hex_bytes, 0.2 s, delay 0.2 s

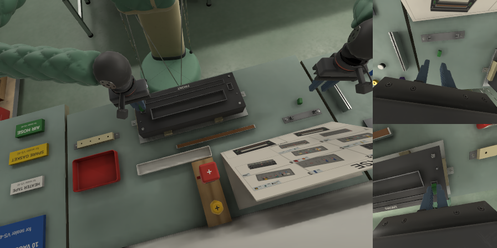R -211 566 277, 0 100 1, -97 0 -25, 11. L 392 562 321, 0 100 0, -100 0 7, 28. Camera 665, -8 94 34, 100 8 0

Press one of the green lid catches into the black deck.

7FE80C8537FF80E801FFF800800800800800800BF8
